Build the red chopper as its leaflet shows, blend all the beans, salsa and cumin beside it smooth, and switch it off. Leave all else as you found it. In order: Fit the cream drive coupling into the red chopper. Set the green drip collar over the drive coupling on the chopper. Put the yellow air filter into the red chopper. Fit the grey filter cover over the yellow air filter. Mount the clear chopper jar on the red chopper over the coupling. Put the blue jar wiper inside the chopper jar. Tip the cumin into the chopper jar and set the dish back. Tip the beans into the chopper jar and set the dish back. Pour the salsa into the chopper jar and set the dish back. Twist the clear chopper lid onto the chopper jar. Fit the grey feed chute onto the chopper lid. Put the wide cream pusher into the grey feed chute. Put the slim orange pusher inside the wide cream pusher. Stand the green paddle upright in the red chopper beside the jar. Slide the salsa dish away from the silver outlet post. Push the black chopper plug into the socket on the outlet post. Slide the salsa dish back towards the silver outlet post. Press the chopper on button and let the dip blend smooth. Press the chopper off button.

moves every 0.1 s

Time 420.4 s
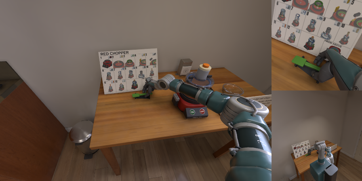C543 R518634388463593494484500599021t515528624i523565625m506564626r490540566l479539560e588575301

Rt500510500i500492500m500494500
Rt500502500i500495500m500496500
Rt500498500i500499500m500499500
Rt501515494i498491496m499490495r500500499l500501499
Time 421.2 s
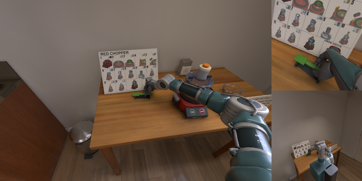C543 R518634388463593494484500599007t516535623i523558625m504556624r490540563l479539556e588575301

Rt504536481m500483490r500500497
Rt503533483i496484493m501484491r500500497l500500498
R499498499t503528487i495489495m500487493r500500497l500500498
R499494499t502523491i496492497m500489495l500501498
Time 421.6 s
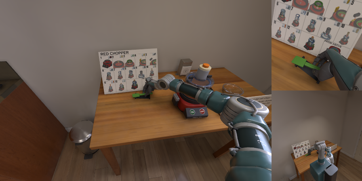C542 R518634388463593494484500599007t515534623i525556624m502556624r491540559l479539554e588575301

R499490499t502521492m503491495r499501498l500501498
R499482499t501520493m501491496e502489501
R499477498t501519494i498491497r500501499l500501499e503489500
R499476498t501520493r500501499e503489500
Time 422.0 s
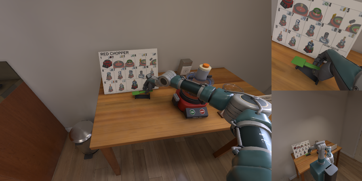C542 R518625389463593494484500599009t515533624i524557625m506557625r490541557l479541552e589570303

R499480498m500490495l500501499
R499485499
R499490499r500501499
hold
